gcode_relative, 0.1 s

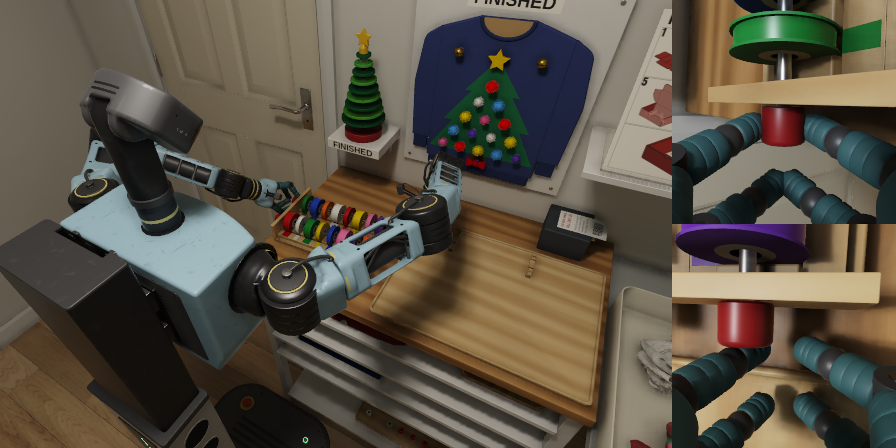R 563 -252 36, -24 24 -94, 97 7 -23, 12, tips 19 -15 132, 19 13 131, -19 13 131, -19 -14 131. L 539 133 39, 71 -34 -62, -67 -5 -74, 17, tips 19 16 130, 19 -17 131, -19 -5 130, -19 5 130. Base. Camera -219 -510 802, 63 40 -66, 51 -86 -4

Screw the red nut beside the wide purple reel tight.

T1 G91 G1 X0.1 Y-0.4 Z-1.3 A-0.8 B-2.4 C0.1 S11.4
T1 M100 (thumb) -1.1 1.5 -0.9
T2 G91 G1 X0.0 Y0.0 Z0.0 A0.0 B0.0 C0.0 S1.8
